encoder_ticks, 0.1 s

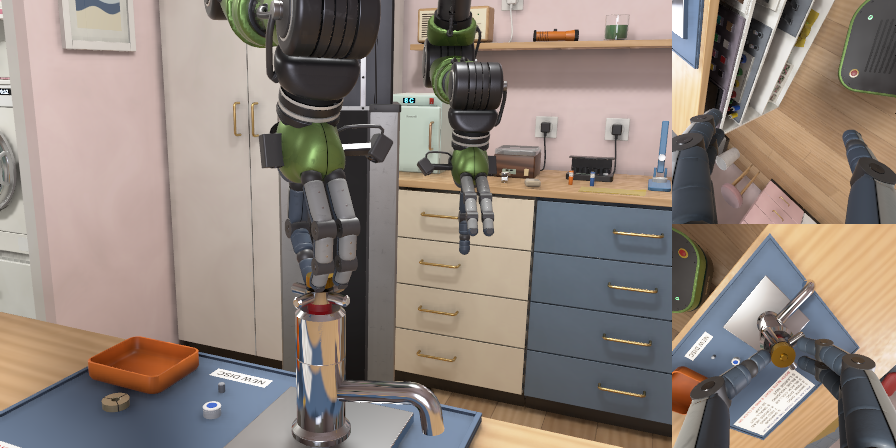R joints -21 49 36 -2 -113 -6, 664 5 189, 19 10 -98, 88 43 21, 29, tips 0 -23 146, 12 23 147, -12 22 147. L joints 0 -39 129 0 -104 0, 253 221 122, 44 0 -90, -90 0 -44, 126, tips 0 75 145, 12 -74 147, -12 -74 147. Torso joints 817. Base. Camera 1268 41 375, -97 -3 -22, -3 100 0
1807,2605,2458,2021,768,1984,29,0,-23,146,12,23,147,-12,22,147,2046,1607,3511,2049,869,2050,126,0,75,145,12,-74,147,-12,-74,147,817,0,0,2048

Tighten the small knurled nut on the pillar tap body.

1792,2584,2498,1826,830,1538,28,0,-23,146,12,22,147,-12,22,147,2046,1607,3511,2049,869,2050,126,0,75,145,12,-74,147,-12,-74,147,817,0,0,2048
